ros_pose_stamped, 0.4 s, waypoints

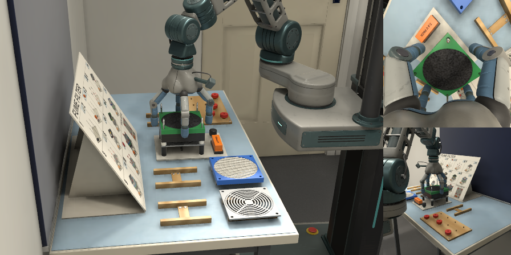R 470 125 91, 0 0 -100, 100 3 0, 133, tips 0 -76 157, 76 0 157, 0 76 157, -76 0 158. Base. Camera 564 1417 696, -8 -90 -44, -100 9 1
pose: {position: {x: 0.4703, y: 0.1251, z: 0.0907}, orientation: {x: -0.695, y: -0.719, z: -0.002, w: 0.001}}
gripper: {position: 0.1330}
thumb: {thumb_x: 0.0000, thumb_y: -0.0759, thumb_z: 0.1573}
index: {index_x: 0.0757, index_y: 0.0000, index_z: 0.1574}
middle: {middle_x: 0.0000, middle_y: 0.0761, middle_z: 0.1574}
ring: {ring_x: -0.0756, ring_y: 0.0000, ring_z: 0.1576}
base: {forward: 0.0000, left: 0.0000, turn_left: 0.000}

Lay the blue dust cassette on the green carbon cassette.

pose: {position: {x: 0.4656, y: 0.1308, z: 0.1272}, orientation: {x: -0.695, y: -0.719, z: 0.002, w: -0.003}}
gripper: {position: 0.1323}
thumb: {thumb_x: 0.0000, thumb_y: -0.0768, thumb_z: 0.1572}
index: {index_x: 0.0755, index_y: 0.0000, index_z: 0.1574}
middle: {middle_x: 0.0000, middle_y: 0.0762, middle_z: 0.1574}
ring: {ring_x: -0.0753, ring_y: 0.0000, ring_z: 0.1576}
